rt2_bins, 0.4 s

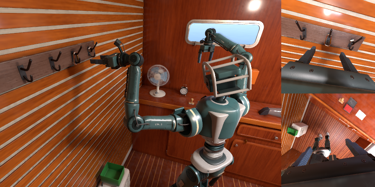R 387 -229 1482, 0 0 -100, 0 -100 0, 110. L 323 619 1595, 70 71 -8, 71 -71 -1, 80. Camera -468 771 1801, 79 -40 -46, -44 -90 1

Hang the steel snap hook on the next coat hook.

1 128 128 128 128 128 128 0 128 128 128 128 128 128 71
